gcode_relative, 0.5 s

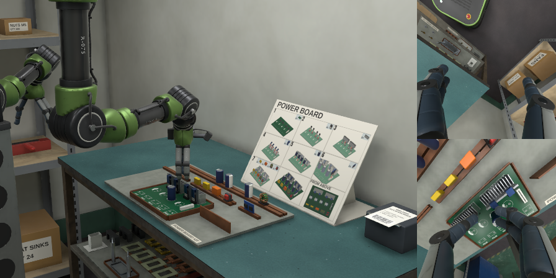R 442 -184 100, -3 -2 -100, -77 -64 4, 30, tips 0 -24 145, 12 23 146, -12 23 147. L 323 412 175, 0 0 -100, -35 94 0, 126, tips 0 75 145, 12 -74 147, -12 -74 147. Base. Camera -685 -1256 654, 73 63 -28, 65 -76 0

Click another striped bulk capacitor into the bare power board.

T1 G91 G1 X72.1 Y-22.1 Z-2.7 A0.8 B-0.8 C35.1 S29.7
T2 G91 G1 X0.5 Y-0.1 Z-0.1
